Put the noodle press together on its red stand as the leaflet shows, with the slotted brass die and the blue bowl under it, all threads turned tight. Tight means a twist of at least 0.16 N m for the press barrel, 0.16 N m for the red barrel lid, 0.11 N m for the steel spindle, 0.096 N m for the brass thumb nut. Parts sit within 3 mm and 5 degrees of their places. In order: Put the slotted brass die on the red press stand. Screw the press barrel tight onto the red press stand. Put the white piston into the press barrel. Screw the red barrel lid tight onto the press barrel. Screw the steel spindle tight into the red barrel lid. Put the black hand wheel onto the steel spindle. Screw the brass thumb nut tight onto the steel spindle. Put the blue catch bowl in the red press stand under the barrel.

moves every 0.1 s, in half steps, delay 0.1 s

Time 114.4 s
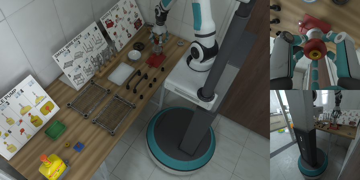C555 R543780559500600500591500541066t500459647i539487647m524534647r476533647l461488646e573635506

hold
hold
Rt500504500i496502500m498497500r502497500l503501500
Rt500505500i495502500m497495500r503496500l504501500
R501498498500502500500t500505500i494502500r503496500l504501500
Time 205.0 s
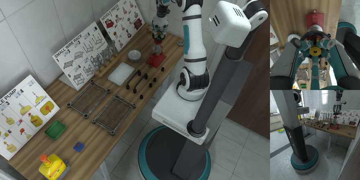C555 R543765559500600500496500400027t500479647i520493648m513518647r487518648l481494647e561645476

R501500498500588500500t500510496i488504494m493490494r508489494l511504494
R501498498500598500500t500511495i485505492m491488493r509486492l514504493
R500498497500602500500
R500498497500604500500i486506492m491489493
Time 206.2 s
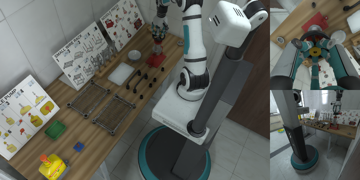C555 R543765559500600500424500566024t500480647i518493646m512516646r488517647l482494646e561645476

R500498500502604501500
R500498500500604500500
R501498498500604500500
R500498500500602500500
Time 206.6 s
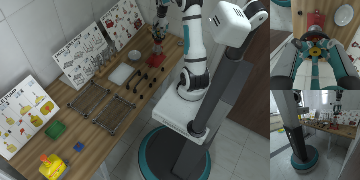C555 R543765559500600500493500600024t500480647i518493646m512516646r488517647l482494646e561645476

R500498500502602501500i488508493m491490493l513503493
R501498498502604501500
R501498498500604500500
R501498498500604500500
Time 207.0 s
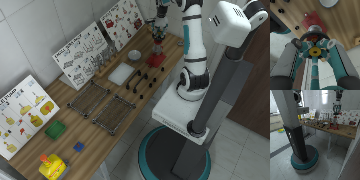C555 R543765559500600500565500576024t500480647i518494646m511516646r488517647l482494646e561645476

R501498498500604500500
R501498498502604501500
R501498498502604501500
R501498498500604500500m493489494
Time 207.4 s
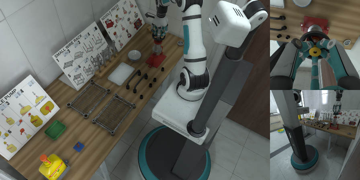C555 R543765559500600500600500508024t500480647i518494646m511517646r488517647l482494646e561645476

R501498498500604500500
R501498498500604500500
R501498498500604500500
R501498498500604500500
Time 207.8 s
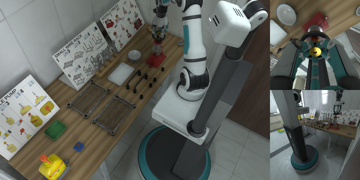C555 R543765559500600500576500435024t500481647i518494646m512516646r488517647l482494646e561645477

R501498498500584500500
R501498498500542500500
hold
hold
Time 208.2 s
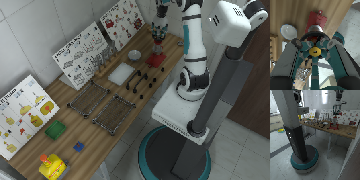C555 R543765559500600500537500407024t500481647i519494646m512516646r488517647l482494646e561645477

Rt500508496i490505495m494491495r507489494l511503495
Rt500503499i496502498m498496498r503496498l504501498
Rt500499500i501500500m500501500r500501500l499500500
R503498497502498501500
R503498497502494501500t500499500m500501500r500500499
R501498498500486500500i501500500m501500500r499500500l499500500
R500500497501462498500t500498500i502499500m502502500r498502500l498499500
